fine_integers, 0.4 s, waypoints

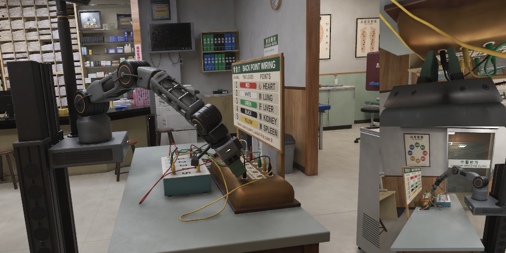R 563 -440 103, 48 0 -87, -1 100 0, 22. Base. Camera 323 -1284 390, 11 98 -16, 99 -12 -6
56336,-43979,10261,-80,26357,-4,2157,0,0,0

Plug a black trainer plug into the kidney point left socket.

53546,-43868,16976,-197,26339,3,4957,4,0,-3
